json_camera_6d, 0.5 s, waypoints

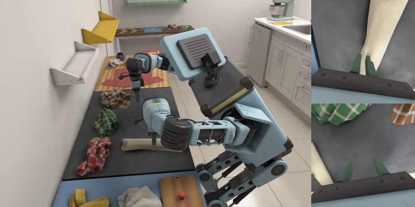R -106 -32 1484, 6 87 48, -7 -48 87, 56. L -7 188 1256, 4 88 47, 2 -47 88, 14. Base. Camera 1600, -4 -88 -46
{"right": {"position": [-0.106, -0.032, 1.484], "rotation": [-0.996, 0.085, -0.032, -0.069, -0.480, 0.874], "gripper": 0.056}, "left": {"position": [-0.007, 0.188, 1.256], "rotation": [-0.999, 0.027, 0.038, 0.021, -0.474, 0.880], "gripper": 0.014}, "base": [0.000, 0.000, 0.000]}

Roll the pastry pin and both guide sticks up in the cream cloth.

{"right": {"position": [-0.106, -0.032, 1.484], "rotation": [-0.996, 0.085, -0.032, -0.069, -0.481, 0.874], "gripper": 0.056}, "left": {"position": [-0.006, 0.170, 1.275], "rotation": [-0.999, 0.027, 0.039, 0.022, -0.472, 0.881], "gripper": 0.014}, "base": [0.000, 0.000, 0.000]}
